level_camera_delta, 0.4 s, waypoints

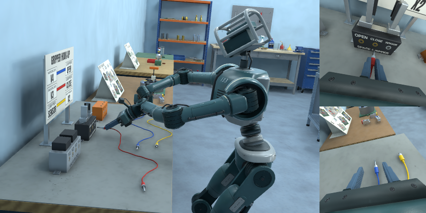R -59 546 2088, 1 57 82, 100 0 -1, 55. L -216 554 1655, -82 57 3, 4 0 100, 12. Base. Camera 608, 2 25 97, 100 -7 0

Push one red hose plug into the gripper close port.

R500500500 L479500500500500500488 B500500500
